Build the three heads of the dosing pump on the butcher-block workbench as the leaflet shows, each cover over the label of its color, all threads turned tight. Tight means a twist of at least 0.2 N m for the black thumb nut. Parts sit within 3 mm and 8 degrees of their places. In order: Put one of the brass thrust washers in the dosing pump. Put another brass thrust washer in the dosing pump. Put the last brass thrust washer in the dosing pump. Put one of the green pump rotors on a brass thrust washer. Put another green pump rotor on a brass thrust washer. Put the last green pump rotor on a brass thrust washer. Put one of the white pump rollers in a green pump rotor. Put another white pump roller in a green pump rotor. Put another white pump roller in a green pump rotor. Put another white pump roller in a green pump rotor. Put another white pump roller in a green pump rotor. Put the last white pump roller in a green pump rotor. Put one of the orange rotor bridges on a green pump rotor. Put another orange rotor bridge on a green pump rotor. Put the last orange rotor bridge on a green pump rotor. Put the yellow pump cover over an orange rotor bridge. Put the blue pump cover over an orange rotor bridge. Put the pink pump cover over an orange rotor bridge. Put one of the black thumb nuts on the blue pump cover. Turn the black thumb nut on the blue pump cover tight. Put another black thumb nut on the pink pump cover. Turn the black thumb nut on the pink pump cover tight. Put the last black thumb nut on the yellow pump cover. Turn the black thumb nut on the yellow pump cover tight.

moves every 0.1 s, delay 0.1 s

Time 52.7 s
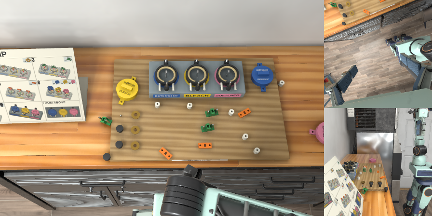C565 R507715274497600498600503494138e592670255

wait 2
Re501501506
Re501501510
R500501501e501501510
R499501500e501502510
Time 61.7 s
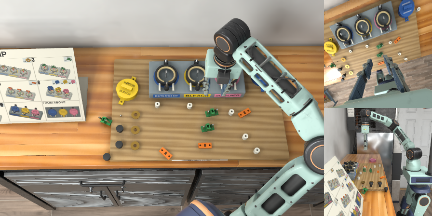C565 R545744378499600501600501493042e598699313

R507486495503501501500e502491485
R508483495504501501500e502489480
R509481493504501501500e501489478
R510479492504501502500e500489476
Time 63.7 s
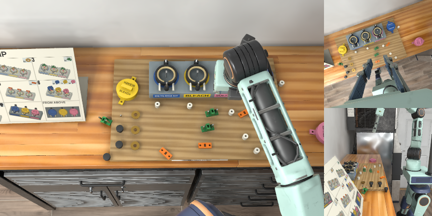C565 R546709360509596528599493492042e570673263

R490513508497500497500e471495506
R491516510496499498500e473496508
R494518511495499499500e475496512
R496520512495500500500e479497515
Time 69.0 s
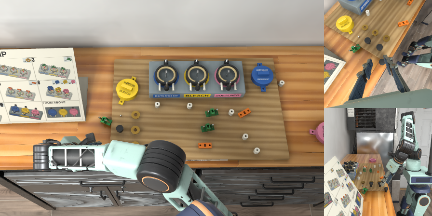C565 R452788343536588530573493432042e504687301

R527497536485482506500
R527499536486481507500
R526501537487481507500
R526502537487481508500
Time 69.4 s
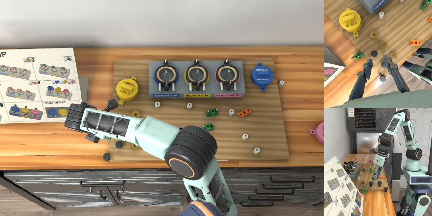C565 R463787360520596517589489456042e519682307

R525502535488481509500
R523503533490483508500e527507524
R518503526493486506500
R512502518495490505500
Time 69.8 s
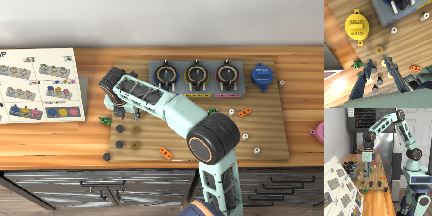C565 R474787376504600503599497484042e531684317

R506501508
hold
hold
R500500500500499500500
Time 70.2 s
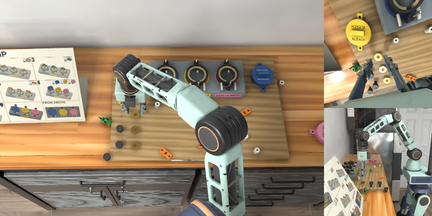C565 R478788381499600499600501493042e535686321

hold
R500500500
R499501500
R500507500
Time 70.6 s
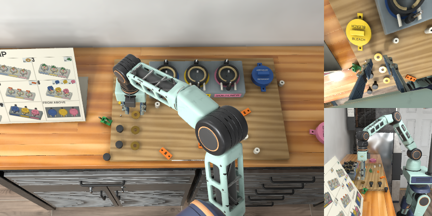C565 R478788381499600499600501494042e535686321

R502513501
R502516500
R501514500
R500510500
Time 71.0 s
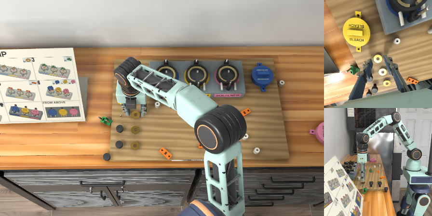C565 R478793381499600499600501494042e535687322

R499506500
hold
R500501500
hold
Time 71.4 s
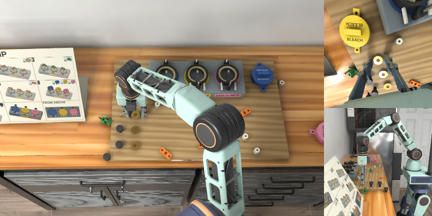C565 R478796381499600499600501494042e534688323

hold
R500500500500500500480
hold
hold
R500498500
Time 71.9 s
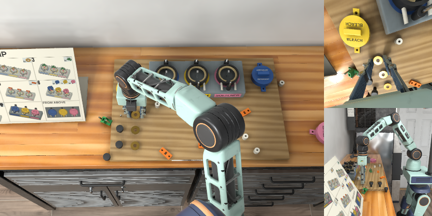C565 R478796381499600499600501494032e534688324

R502492502
R505484505
R511477514
R518472523
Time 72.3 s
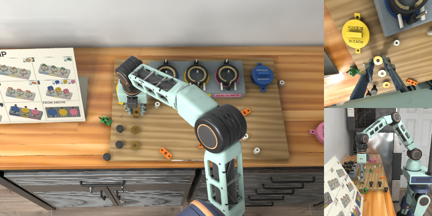C565 R480791382499600499600501494031e535687322

R523469529
R525467532
R526470533
R527474534
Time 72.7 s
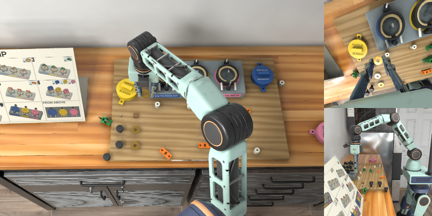C565 R490777396498600499600502494031e539687324

R525483531
R521494526
R518502524
R517507523
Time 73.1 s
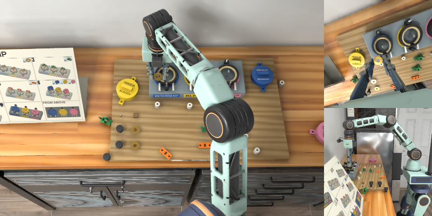C565 R500771409498600499600502494031e541692330

R513512518e506513513
R510513512
R505508506
hold
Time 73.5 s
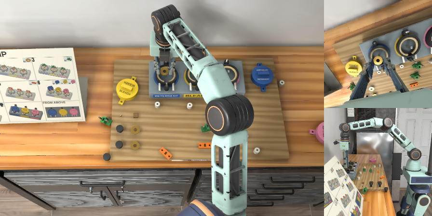C565 R506776415498600499600502494031e543698336

hold
R499500500
hold
R502500501500501500500
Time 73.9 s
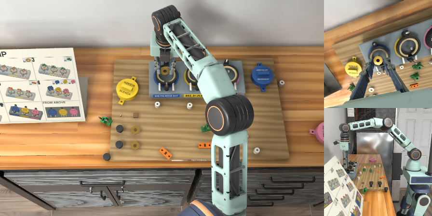C565 R506776416498600499600502494031e543698336

R504500501
R503501501
R501502500500500501500
R500504500
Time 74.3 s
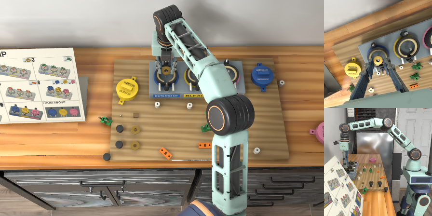C565 R507777416498600499600502493031e543698336

R500505500
R500507500
R499509500
R499508500
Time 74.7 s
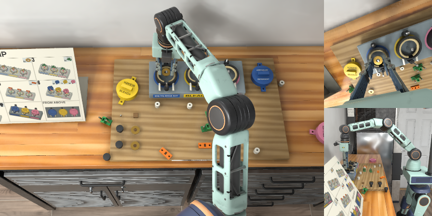C565 R507779416497600499600503493031e544698336

R499505500
hold
hold
hold
R499501500500500500511
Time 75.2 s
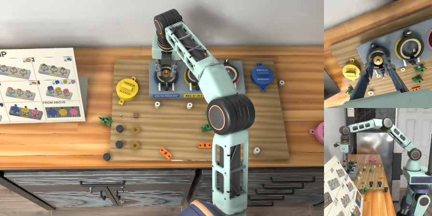C565 R507781416497600499600502493031e544698336

hold
hold
R501499500
R500492498
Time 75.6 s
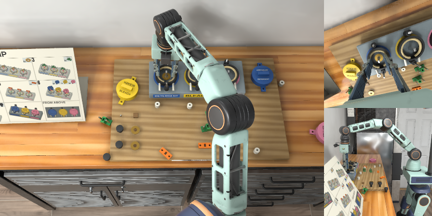C565 R506781416497600499600502493042e544698336

R498484496
R495482490
R492485485
R489489481
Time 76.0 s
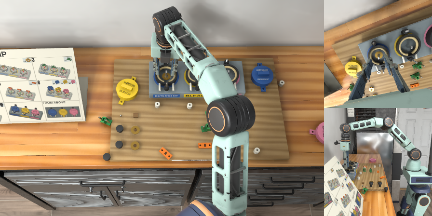C565 R506776414497600499600503493042e543696334

R487492478
R483497469
R478503460
R476509457
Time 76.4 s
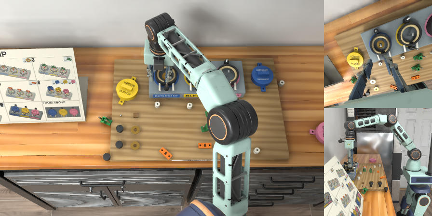C565 R499772403498600499600502493042e542689326

R476515458
R476519458
R476520458
R477519460
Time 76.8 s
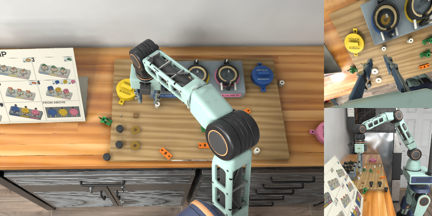C565 R489778384498600499600502493042e540682316

R478519463e495496491
R483516471
R489512481
R495507490
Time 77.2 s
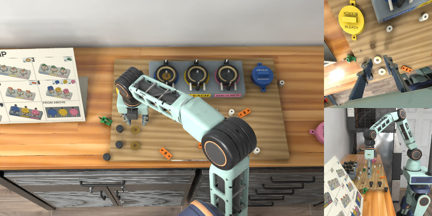C565 R479786368498600499600501493042e537680311

hold
hold
hold
R500507501
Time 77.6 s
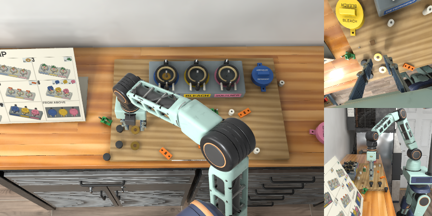C565 R478788366498600499600502493042e537680311

R500513501
R500515501
R500514500
R500510500
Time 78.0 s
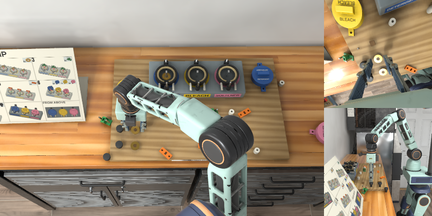C565 R478792366498600499600502493042e536681313

R500506500
hold
R500501500
hold
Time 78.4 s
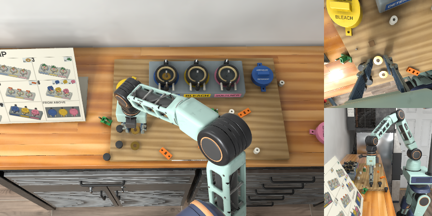C565 R478796366498600499600502493042e536682314

hold
R500500500500500500480
hold
hold
R500498500
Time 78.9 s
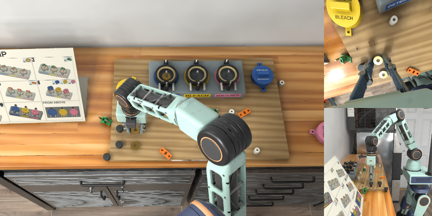C565 R478796366498600499600502493031e536682314

R502493502
R506487505
R516484513
R525483521
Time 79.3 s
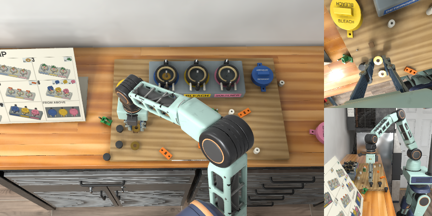C565 R480792368498600499600502493031e537681313

R532481527
R535479530
R536478531
R535479531
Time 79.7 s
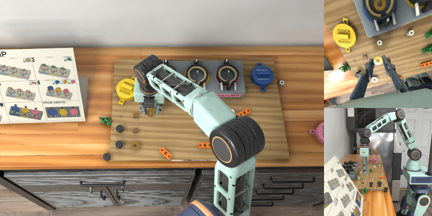C565 R494783380497600499600503493031e542680312

R536479531
R536480531
R537484532e514508514
R537489533
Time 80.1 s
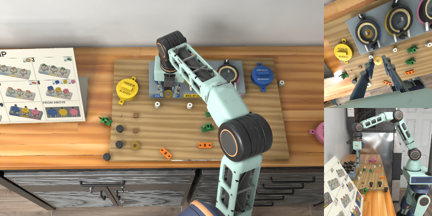C565 R510774394497600499600503493031e547682315

R537494533
R537499532
R534504530
R529508526
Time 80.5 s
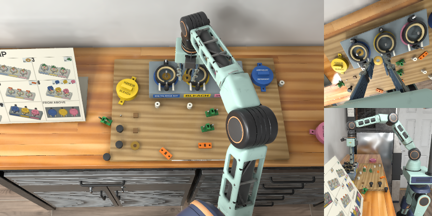C565 R527772408497600499600503493031e553687324

R522509520
R516509514
R508506507
R502502502
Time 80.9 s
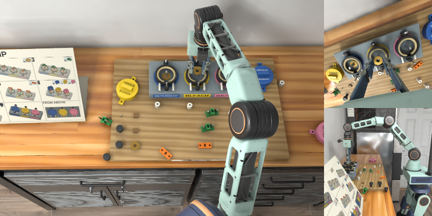C565 R536776416497600499600503493031e556693330

hold
hold
R499501500
R499502500
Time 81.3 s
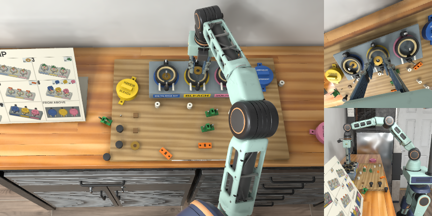C565 R536776416497600500600503493031e556693331

R500504500
R500505500
R500507500
R500509500
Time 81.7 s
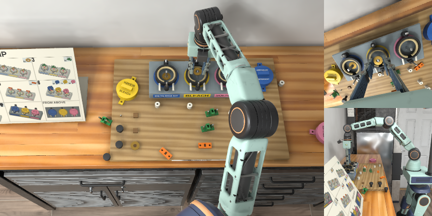C565 R536778416497600500600503493031e556694331

R500508500
R500505500
hold
hold
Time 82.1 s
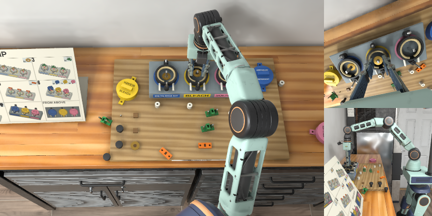C565 R536781416497600500600503493031e556694332

hold
R500500500500500500511
hold
hold
R500499500
